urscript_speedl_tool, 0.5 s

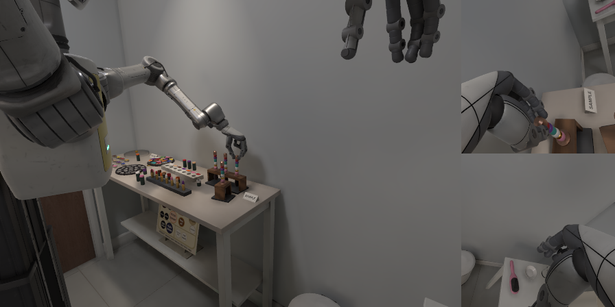R 200 -39 359, 0 100 0, 91 0 42, 104, tips 9 -10 133, 25 112 135, 7 113 135, -11 113 131. L 19 329 1106, 0 100 0, -99 0 13, 8, tips 17 -40 133, 26 -64 135, 6 -63 134, -11 -46 60. Base. Camera 1298, -1 27 96, 100 2 0

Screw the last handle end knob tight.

speedl(in_tool([0.001, -0.001, -0.001, 0.00, 0.00, 0.00]), a=5) # right
rq_move(0) # right
set_thumb([0.000, 0.000, 0.000]) # right
set_index([0.000, 0.000, 0.000]) # right
set_middle([0.000, 0.000, 0.000]) # right
set_ring([0.000, 0.000, 0.000]) # right
speedl(in_tool([-0.001, 0.001, -0.002, 0.00, 0.00, 0.00]), a=5) # left
rq_move(255) # left
set_thumb([-0.003, -0.001, 0.000]) # left
set_index([0.000, 0.000, 0.000]) # left
set_middle([0.000, 0.000, 0.000]) # left
set_ring([0.000, 0.000, 0.000]) # left
set_base([0.000, 0.000, 0.000])
